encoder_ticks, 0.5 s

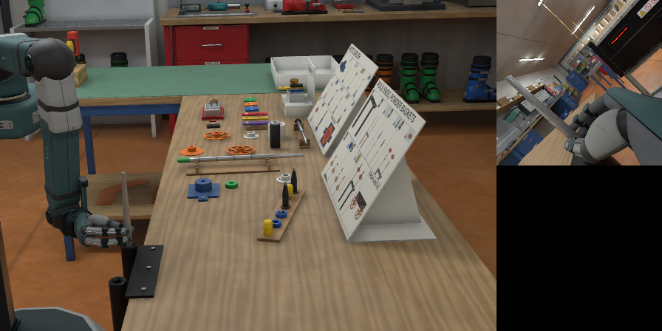R joints 53 78 113 -103 90, 416 -411 51, 96 -27 2, -27 -96 3, 8, tips 16 36 124, 23 58 126, 6 58 125. Torso joints 618. Base. Camera 644 -1673 631, 2 94 -33, 100 -3 -2
2648,2935,3331,879,3067,8,16,36,124,23,58,126,6,58,125,618,0,0,2048

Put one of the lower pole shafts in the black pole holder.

2649,2954,3312,882,3066,0,18,57,115,21,44,120,5,48,120,618,0,0,2048
